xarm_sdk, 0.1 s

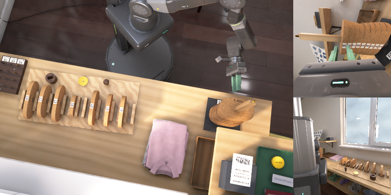R 652 105 240, 77 -63 -8, -17 -9 -98, 26. Base. Camera 623 -439 1478, -16 14 -98, 62 78 1
arm.set_servo_cartesian([651.7, 104.9, 240.4, -94.5, -10.1, -128.6])
arm.set_gripper_position(201)
base.move(0.0, 0.0, 0.0)

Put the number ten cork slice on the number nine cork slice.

arm.set_servo_cartesian([636.9, 93.9, 238.5, -99.0, -16.0, -121.5])
base.move(-0.1, -0.1, 0.0)
